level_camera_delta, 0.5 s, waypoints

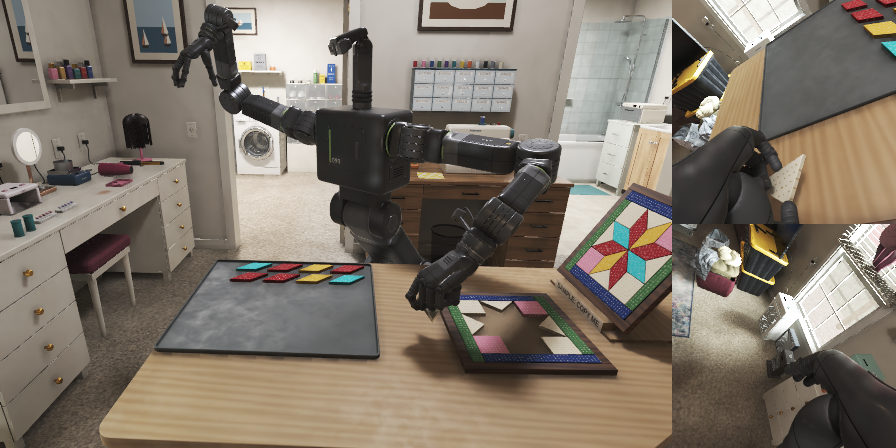R -434 40 1368, 0 100 0, -67 0 -74, 96, tips 15 -12 123, 21 106 124, 4 106 125, -13 107 122, -28 104 102. L 203 458 727, -1 100 4, 96 0 26, 21, tips 16 -21 106, 17 -70 108, 6 -43 71, -10 -41 63, -21 -40 57. Base. Camera 514, 0 35 94, 100 -1 0

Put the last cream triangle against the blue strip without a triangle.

R500500500 L584499472500431501498t500499500i500501500m500500500r500500500l500500500 B500500500
